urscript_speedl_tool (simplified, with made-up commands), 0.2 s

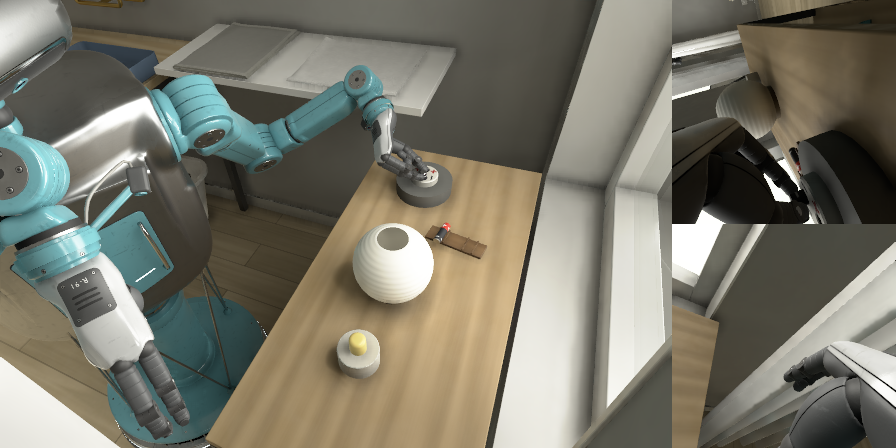R -218 405 207, 0 100 0, 54 0 -84, 96, tips 15 -12 123, 21 106 124, 4 106 125. L 120 582 705, 79 51 -36, 42 -2 91, 3, tips 16 -32 125, 16 -56 126, 7 -45 65. Base. Camera 640, -6 71 70, 100 9 0

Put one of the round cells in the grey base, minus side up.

right: speedl(in_tool([0.000, 0.000, 0.000, 0.00, 0.00, 0.00]), a=5)
right: rq_move(0)
right: set_thumb([0.000, 0.000, 0.000])
right: set_index([0.000, 0.000, 0.000])
right: set_middle([0.000, 0.000, 0.000])
left: speedl(in_tool([0.006, 0.000, 0.004, 0.00, 0.00, 0.00]), a=5)
left: rq_move(252)
left: set_thumb([0.000, 0.032, 0.007])
left: set_index([-0.004, -0.024, 0.009])
left: set_middle([0.000, 0.000, 0.000])
set_base([0.000, 0.000, 0.00])
